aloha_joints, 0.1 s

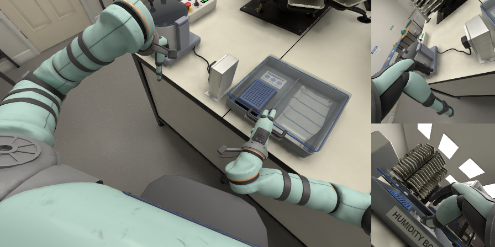R joints 40 33 -81 122 -3 -137 141, 422 -106 942, 80 -19 -57, 55 -13 82, 35, tips 12 16 104, 18 63 105, 4 64 105. L joints 45 55 -23 132 94 -134 114, 445 226 1042, 0 0 -100, -99 -15 0, 81, tips 12 11 103, 18 -88 105, 4 -90 105. Torso joints 278. Base. Camera 103 24 1388, 44 18 -88, 33 -94 -3
[0.777, 0.963, -0.410, 2.296, 1.646, -2.347, 1.990, 1.00, 0.012, 0.011, 0.103, 0.018, -0.088, 0.105, 0.004, -0.090, 0.105, 0.697, 0.581, -1.410, 2.129, -0.045, -2.398, 2.457, 0.44, 0.012, 0.016, 0.104, 0.018, 0.063, 0.105, 0.004, 0.064, 0.105, 0.278, 0.000, 0.000, 0.000]

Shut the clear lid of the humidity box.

[0.777, 0.962, -0.410, 2.295, 1.645, -2.347, 1.989, 1.00, 0.012, 0.011, 0.103, 0.018, -0.089, 0.104, 0.004, -0.090, 0.105, 0.681, 0.571, -1.433, 2.081, -0.080, -2.378, 2.490, 0.43, 0.013, 0.016, 0.104, 0.018, 0.063, 0.105, 0.004, 0.064, 0.105, 0.278, 0.000, 0.000, 0.000]
